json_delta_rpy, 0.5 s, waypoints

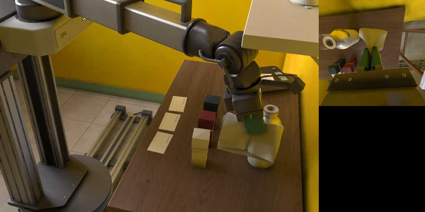R 788 -325 199, 33 4 -94, 10 -99 0, 8. Base. Camera 770 -981 680, -24 79 -57, 96 30 0

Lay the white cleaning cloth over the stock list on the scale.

{"arm": {"position": {"x": -126.9, "y": 151.0, "z": -0.3}, "rotation": {"roll": -0.1, "pitch": 0.2, "yaw": 3.1}, "grip": 0.05}, "base": {"forward": 0.0, "left": -0.2, "turn_left": 0.0}}
